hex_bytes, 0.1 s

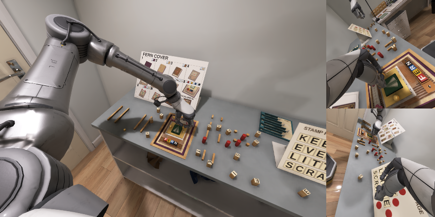R 568 388 137, 0 100 0, -57 0 82, 9, tips 17 33 122, 18 69 124, 7 47 80, -11 43 71. L 99 492 425, 1 100 0, -90 1 43, 0, tips 18 -41 123, 19 -62 124, 7 -49 68, -11 -47 61. Base. Head 26 41. Camera 540, 0 66 75, 100 0 0

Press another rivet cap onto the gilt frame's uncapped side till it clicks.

800800800800800800E8E8008008008008008008008008008008008008167E481C800800800FFF7F48268107FD7DF814800800800800800800800800800800800
